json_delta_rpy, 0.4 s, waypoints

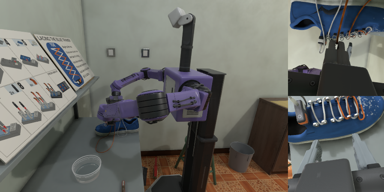R 466 -157 105, 0 61 -79, 100 0 0, 60. L 457 3 132, -13 -79 -60, 99 -13 -3, 4. Base. Camera 379 862 567, -11 -94 -31, -99 10 2

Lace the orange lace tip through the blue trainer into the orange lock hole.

{"right": {"position": {"x": 0.2, "y": -0.5, "z": 0.4}}, "left": {"position": {"x": 13.9, "y": -66.4, "z": -0.7}, "rotation": {"roll": 3.7, "pitch": 7.0, "yaw": 2.3}, "grip": 0.00}, "base": {"forward": 0.0, "left": 0.0, "turn_left": -0.1}}
